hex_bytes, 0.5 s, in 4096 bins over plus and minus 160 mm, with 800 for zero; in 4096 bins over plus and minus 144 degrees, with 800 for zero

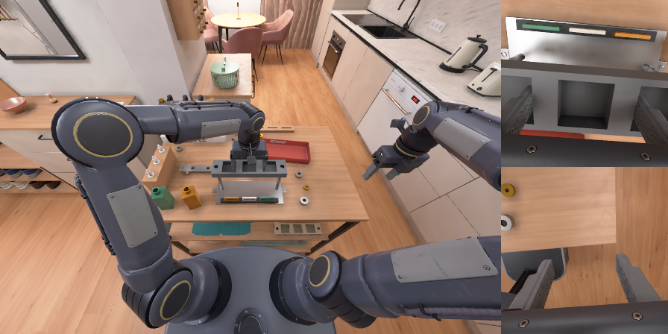R 418 452 307, 0 100 0, 100 0 0, 66. L -5 506 383, 0 100 0, -100 0 0, 99. Base. Head 0 53. Camera 683, 0 80 61, 100 0 0

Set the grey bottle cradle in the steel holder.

80080080080080080066780580084A8008008002FA800800800800800
